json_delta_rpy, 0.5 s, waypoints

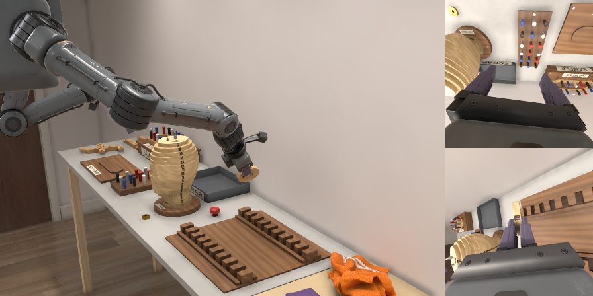R 602 -231 217, 43 52 -74, 15 -85 -51, 13. L 336 300 260, 34 0 -94, 0 100 0, 94. Base. Camera 7 -1783 818, 30 90 -30, 94 -33 -4

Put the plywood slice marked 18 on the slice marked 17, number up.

{"right": {"position": {"x": -86.0, "y": 148.4, "z": 64.3}, "rotation": {"roll": 30.4, "pitch": 5.4, "yaw": 1.7}, "grip": 0.00}, "left": {"position": {"x": 0.1, "y": 0.0, "z": 0.0}}, "base": {"forward": 0.1, "left": 0.1, "turn_left": 0.0}}
